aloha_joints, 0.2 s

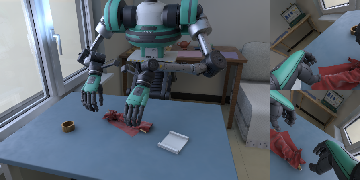R joints 19 37 -31 119 19 -75 45, 472 -141 70, 0 12 -99, 100 0 0, 36, tips 15 21 124, 21 72 125, 4 74 125, -12 73 122, -27 75 109. L joints 43 27 -54 99 22 -71 48, 533 38 66, 0 -9 -100, -99 15 -1, 42, tips 15 -19 124, 21 -76 126, 4 -76 125, -12 -75 121, -28 -77 109. Torso joints 263. Base. Camera 1180 264 478, -88 -29 -39, -30 95 -3
[0.758, 0.470, -0.938, 1.734, 0.387, -1.234, 0.831, 0.44, 0.015, -0.019, 0.124, 0.021, -0.076, 0.126, 0.004, -0.076, 0.125, -0.012, -0.075, 0.121, -0.028, -0.077, 0.109, 0.334, 0.641, -0.546, 2.076, 0.338, -1.313, 0.783, 0.38, 0.015, 0.021, 0.124, 0.021, 0.072, 0.125, 0.004, 0.074, 0.125, -0.012, 0.073, 0.122, -0.027, 0.075, 0.109, 0.263, 0.000, 0.000, 0.000]

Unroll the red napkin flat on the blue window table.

[0.762, 0.433, -0.953, 1.703, 0.338, -1.268, 0.871, 0.43, 0.015, -0.021, 0.124, 0.021, -0.073, 0.126, 0.004, -0.075, 0.125, -0.012, -0.072, 0.121, -0.028, -0.075, 0.109, 0.331, 0.627, -0.572, 2.071, 0.298, -1.317, 0.793, 0.32, 0.015, 0.024, 0.124, 0.021, 0.069, 0.125, 0.004, 0.071, 0.125, -0.012, 0.069, 0.122, -0.027, 0.071, 0.109, 0.263, 0.000, 0.000, 0.000]
